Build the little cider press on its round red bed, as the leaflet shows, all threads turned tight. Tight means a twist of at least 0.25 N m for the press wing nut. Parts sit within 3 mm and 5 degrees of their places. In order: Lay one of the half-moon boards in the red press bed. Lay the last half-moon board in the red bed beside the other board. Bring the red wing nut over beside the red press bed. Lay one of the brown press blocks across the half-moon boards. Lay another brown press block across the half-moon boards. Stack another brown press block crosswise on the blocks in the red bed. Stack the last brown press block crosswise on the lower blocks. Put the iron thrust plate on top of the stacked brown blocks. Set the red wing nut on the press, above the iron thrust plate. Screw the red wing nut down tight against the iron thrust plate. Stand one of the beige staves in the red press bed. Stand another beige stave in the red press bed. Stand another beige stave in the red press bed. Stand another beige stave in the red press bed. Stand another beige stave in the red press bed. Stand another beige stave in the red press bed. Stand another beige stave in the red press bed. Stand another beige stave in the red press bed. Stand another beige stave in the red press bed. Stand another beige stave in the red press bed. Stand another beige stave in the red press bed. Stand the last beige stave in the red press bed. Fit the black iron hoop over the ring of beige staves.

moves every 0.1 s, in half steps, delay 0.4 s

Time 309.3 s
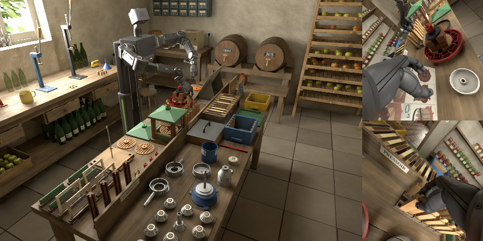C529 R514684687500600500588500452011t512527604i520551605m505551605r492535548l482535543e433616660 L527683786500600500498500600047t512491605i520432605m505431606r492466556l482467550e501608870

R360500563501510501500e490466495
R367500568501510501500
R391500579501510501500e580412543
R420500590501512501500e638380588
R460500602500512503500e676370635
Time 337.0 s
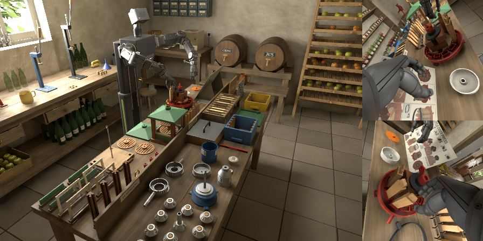C529 R481682723502600492594500533026t513520604i520559605m505559605r492534552l482533548e428607657 L527683786500600500498500600047t512491605i520432605m505431606r492466556l482467550e501608870

R545512350504550499500l500500501
R545512350504552499500r500500501
R546512349504550499500e489500497
R546512352503550497500e500502500
R546510355503550497500e511500503
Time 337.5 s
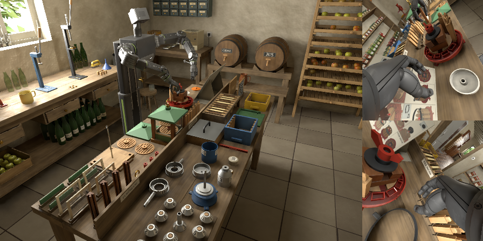C529 R490683696500600495600500503027t513519604i520559605m505560605r492534555l482533549e417605653 L527683786500600500498500600047t512491605i520432605m505431606r492466556l482467550e501607870

R543510363503546497500
R534506387501538499500
R525504418500528497500
R513502450499518499500
hold
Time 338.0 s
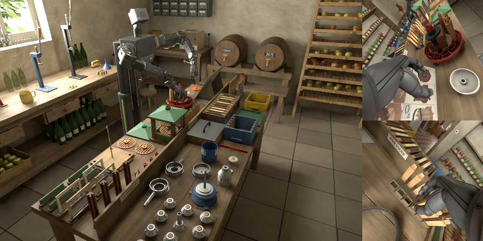C529 R499686668499600499595500470027t513519604i520559605m505560605r492534555l482533550e414606652 L527683786500600500498500600047t512491605i520432605m505431606r492466556l482467550e501608870

hold
hold
hold
R499506501
R499512501
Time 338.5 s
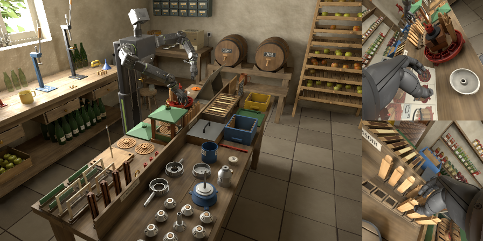C529 R503687654500600500589500455027t513519604i520559605m505560605r492534555l482533550e417607653 L527683786500600500498500600047t512491605i520432605m505431606r492466556l482467550e501608870

R499526501
R499536501t500502500i500498500m500497500
R497542503t500505500i500495500m500495500
R499544501m500495500
R499538501t500504500i500495500m500495500
R499528501t500504500i500495500m500495500
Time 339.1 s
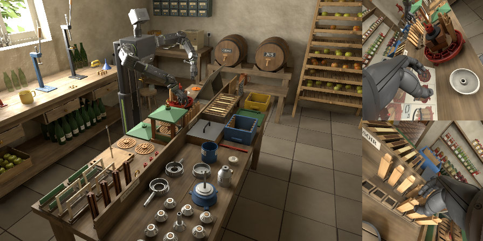C529 R504689654500600500589500455027t513519604i520559605m505560605r492534555l482533550e417608653 L527683786500600500498500600047t512491605i520432605m505431606r492466556l482467550e501608870

R499516501i500495500m500495500
Rt500504500i500495500m500495500
Rt500503499i500499499m500498499
Rt501512496i499496498m500496497r500500498l500500499
Rt502519493i498493497m500493496l501500498
